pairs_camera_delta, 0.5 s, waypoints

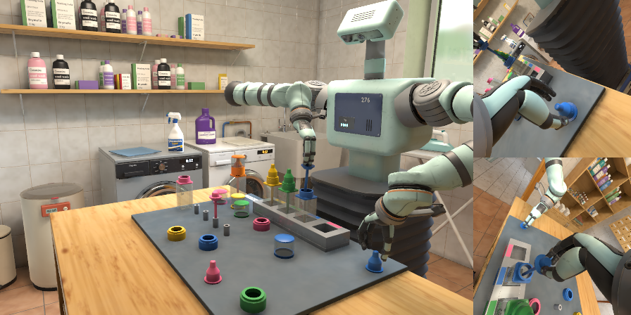R 201 8 974, -1 98 19, 2 19 -98, 14, tips 12 26 104, 17 54 106, 4 51 104. L 322 216 797, 0 98 20, 27 19 -94, 44, tips 13 -11 104, 18 -68 105, 3 -68 105. Base. Camera 1284, 0 -98 -19

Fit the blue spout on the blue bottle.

R: position x=-1 y=+65 z=+12 rotation rx=+0.0 ry=+0.0 rz=+0.0 grip=-14 thumb thumb_x=+3 thumb_y=+15 thumb_z=-5 index index_x=-1 index_y=-13 index_z=-4 middle middle_x=+0 middle_y=-2 middle_z=-1 | L: position x=+0 y=+29 z=+6 rotation rx=-0.1 ry=+0.0 rz=+0.1 grip=-25 thumb thumb_x=+0 thumb_y=-13 thumb_z=+0 index index_x=+0 index_y=+14 index_z=+0 middle middle_x=+0 middle_y=+13 middle_z=+0 | base forward=+0 left=+0 turn_left=+0.0
